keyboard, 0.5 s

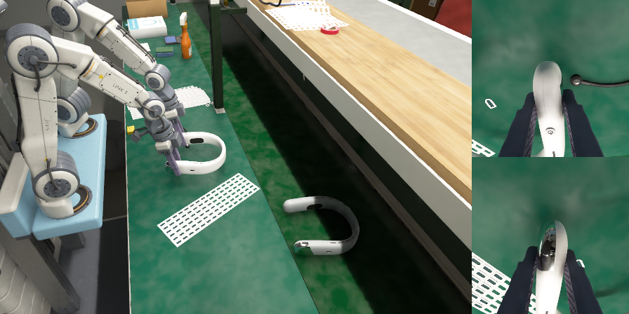R -186 706 773, 19 98 6, 6 -7 100, 27. L -189 706 920, 22 97 -3, -13 6 99, 27. Camera 766, 0 65 76, 100 0 0

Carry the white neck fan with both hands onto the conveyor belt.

R> d101 w38 q6 x27 L> d86 r1 w37 q6 x27
